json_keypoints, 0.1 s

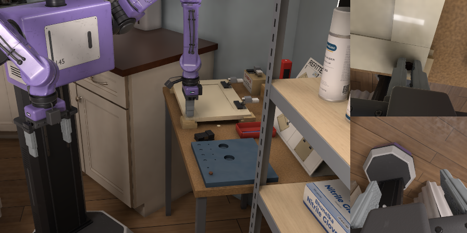R 339 -252 980, 0 0 -100, -1 -100 0, 94. L 290 396 834, 0 0 -100, 77 -64 0, 11. Base. Camera 1246 -756 1548, -60 67 -44, 74 67 1
{"right": {"points": [339.4, -252.0, 1100.3, 339.6, -194.6, 980.5, 338.8, -308.6, 980.2]}, "left": {"points": [289.7, 395.5, 953.7, 301.8, 386.0, 833.7, 277.7, 406.0, 833.8]}, "base": [0.0, 0.0, 0.000]}

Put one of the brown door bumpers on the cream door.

{"right": {"points": [340.8, -250.4, 1100.6, 340.9, -193.2, 980.7, 340.1, -307.2, 980.5]}, "left": {"points": [290.2, 396.2, 953.6, 300.5, 387.2, 833.6, 279.2, 404.9, 833.7]}, "base": [-0.2, 0.0, 0.000]}
